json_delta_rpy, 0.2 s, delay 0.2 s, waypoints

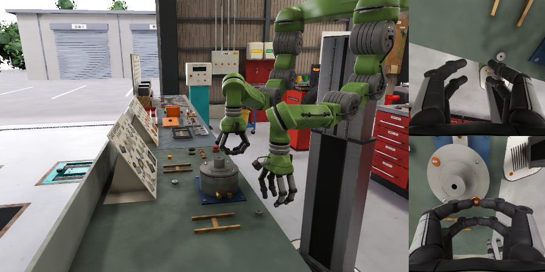R 532 -1 167, -1 0 -100, -94 33 0, 10, tips 18 -13 130, 18 13 130, -18 7 130, -18 -5 130. L 539 238 99, 0 0 -100, -8 -100 0, 37, tips 19 27 146, 18 -26 147, -18 -26 147, -18 27 146. Base. Camera 1107 794 519, -48 -84 -28, -87 50 -1

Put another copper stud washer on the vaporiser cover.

{"right": {"position": {"x": 7.3, "y": 27.7, "z": -27.3}, "rotation": {"roll": 0.2, "pitch": -0.2, "yaw": 5.6}, "grip": 0.00, "thumb": {"thumb_x": 0.0, "thumb_y": 2.7, "thumb_z": -1.7}, "index": {"index_x": 0.0, "index_y": -4.5, "index_z": -2.0}, "middle": {"middle_x": 0.0, "middle_y": -3.8, "middle_z": -2.1}, "ring": {"ring_x": 0.0, "ring_y": 3.6, "ring_z": -2.2}}, "left": {"position": {"x": 0.0, "y": -0.4, "z": 0.1}, "rotation": {"roll": 0.1, "pitch": 0.3, "yaw": -0.6}, "thumb": {"thumb_x": 0.0, "thumb_y": -0.1, "thumb_z": 0.0}, "index": {"index_x": 0.0, "index_y": -0.7, "index_z": -0.2}, "middle": {"middle_x": 0.0, "middle_y": 0.9, "middle_z": 0.1}, "ring": {"ring_x": 0.0, "ring_y": 0.1, "ring_z": -0.1}}, "base": {"forward": -0.9, "left": -0.2, "turn_left": 0.0}}
